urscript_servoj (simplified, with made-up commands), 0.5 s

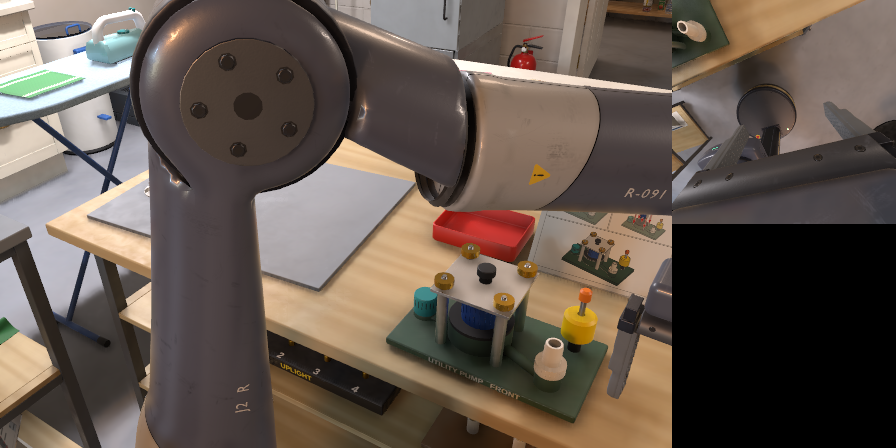R joints 45 17 82 0 80 -45, 350 -287 249, 0 0 -100, 0 -100 0, 110. Torso joints 487. Base. Camera -89 -273 651, 67 53 -53, 60 -80 -4
servoj([0.7776, 0.3047, 1.4343, 0.0025, 1.4034, -0.7777])
rq_move(0)
set_torso([0.487])
set_base([0.000, 0.000, 0.0000])

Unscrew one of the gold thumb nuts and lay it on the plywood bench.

servoj([0.7767, 0.3055, 1.4339, 0.0016, 1.4029, -0.7767])
set_base([0.055, 0.099, 0.0268])
